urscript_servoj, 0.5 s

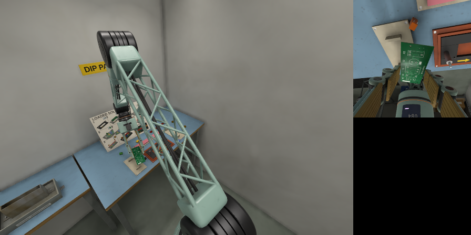R joints 12 52 97 2 68 5, 641 -117 101, -57 16 -81, -31 -95 3, 58. Torso joints 155. Base. Camera 38 144 804, 55 -62 -56, -75 -66 0
servoj([0.2099, 0.9037, 1.6881, 0.0394, 1.1843, 0.0928])
rq_move(172)
set_torso([0.155])
set_base([0.000, 0.000, 0.0000])

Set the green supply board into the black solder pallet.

servoj([0.4866, 0.8239, 1.7823, 0.3124, 1.0470, 0.2714])
rq_move(174)
set_base([0.000, 0.000, 0.0003])
